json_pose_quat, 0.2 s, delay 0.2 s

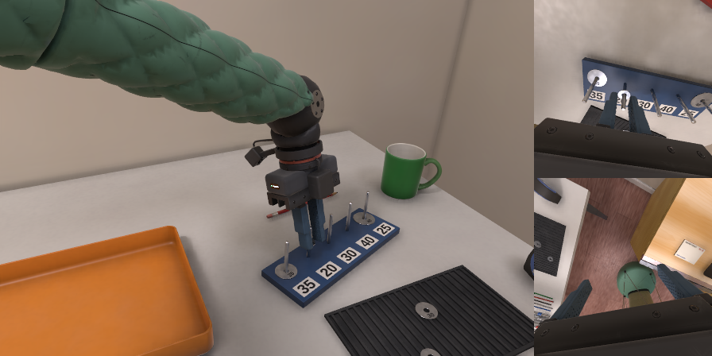R 640 38 303, 0 0 -100, 0 -100 0, 110. L 744 586 57, -8 -25 -97, 95 -31 0, 19. Camera 283 407 441, 76 43 -49, 49 -87 0
{"right": {"position": [0.640, 0.038, 0.303], "rotation": [0.001, 1.000, 0.000, -0.001], "gripper": 0.110}, "left": {"position": [0.744, 0.586, 0.057], "rotation": [0.076, 0.802, 0.582, -0.106], "gripper": 0.019}}

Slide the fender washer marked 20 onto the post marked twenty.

{"right": {"position": [0.641, 0.038, 0.303]}, "left": {"position": [0.744, 0.586, 0.030], "gripper": 0.013}}
